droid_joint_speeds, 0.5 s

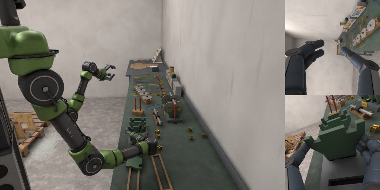R joints -6 13 70 88 -96 12, 573 60 948, 43 87 -23, 84 -48 -24, 102, tips 0 -58 146, 12 64 146, -12 58 148. L joints 25 15 132 0 -98 0, 603 463 1259, 91 42 -2, -2 -1 -100, 35, tips 0 27 145, 12 -26 147, -12 -25 146. Torso joints 679. Base. Camera 66 -910 1600, 47 81 -35, 86 -51 -2

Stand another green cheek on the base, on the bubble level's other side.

[0.00, 0.01, -0.08, 0.03, 0.02, -0.09, 0.31, 0.000, 0.000, 0.000, 0.000, 0.000, 0.000, 0.000, 0.000, 0.000, 0.00, 0.00, 0.00, 0.00, 0.00, 0.00, 0.72, 0.000, 0.000, 0.000, 0.000, 0.000, 0.000, 0.000, 0.000, 0.000, 0.000, 0.000, 0.000, 0.000]
